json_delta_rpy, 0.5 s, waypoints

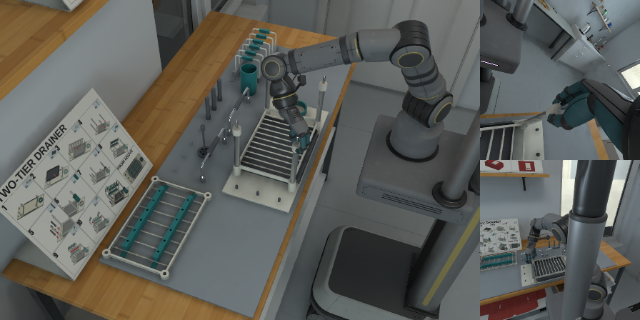R 350 225 200, -1 0 -100, -76 66 0, 17, tips 13 24 104, 20 53 105, 5 54 105. Base. Camera 158 1127 1141, 25 -63 -74, -93 -36 0

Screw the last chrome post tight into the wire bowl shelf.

{"arm": {"position": {"x": -0.2, "y": 0.2, "z": 0.5}, "rotation": {"roll": 0.1, "pitch": 0.0, "yaw": -45.1}, "grip": 0.02, "thumb": {"thumb_x": 2.2, "thumb_y": 21.7, "thumb_z": -8.0}, "index": {"index_x": -1.3, "index_y": -10.0, "index_z": -3.7}, "middle": {"middle_x": -0.2, "middle_y": -12.5, "middle_z": -5.5}}, "base": {"forward": 0.0, "left": -0.2, "turn_left": 0.0}}
